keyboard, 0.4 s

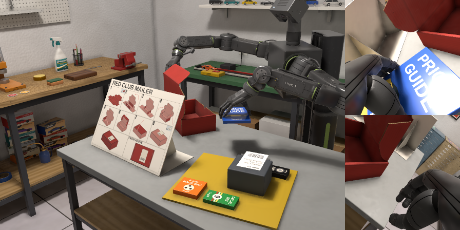R -1 483 1848, 7 99 -14, -61 -7 -79, 19, tips 13 23 105, 18 55 105, 3 55 105, -10 56 102, -23 58 92. L 230 503 1295, 0 99 13, 100 1 -6, 81, tips 12 18 100, 18 -96 101, 4 -95 102, -10 -96 99, -24 -87 86. Base. Camera 645, -1 36 93, 100 4 0

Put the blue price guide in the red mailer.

L> a55 f4 w90 i6 e3 l1 thumb 1 1 0 index 0 1 0
